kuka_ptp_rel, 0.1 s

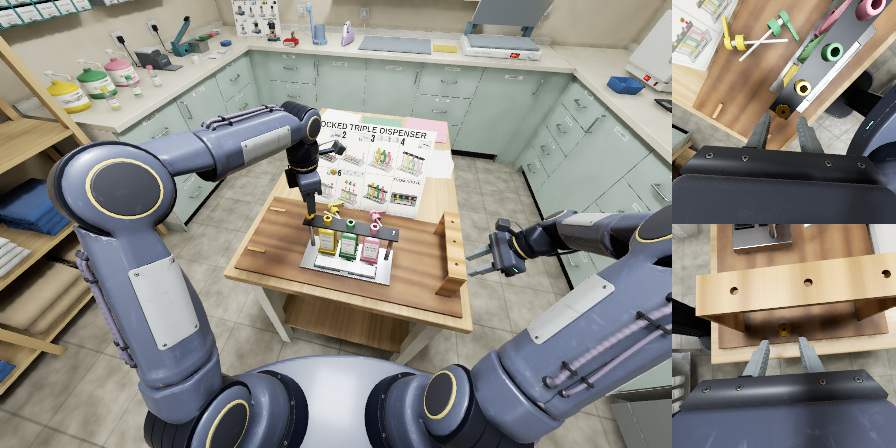R joints 29 25 -13 97 20 62 -128, 406 -380 75, 12 50 -86, 97 -23 0, 42. L joints -17 35 11 76 -24 80 143, 504 78 215, 0 0 -100, -94 -35 0, 38. Torso joints 524. Base. Camera 50 0 673, 64 1 -77, 1 -100 0

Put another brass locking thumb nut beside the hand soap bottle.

R: PTP_REL {A1 -0.18, A2 0.85, A3 0.30, A4 0.69, A5 0.36, A6 -1.55, A7 -0.12}
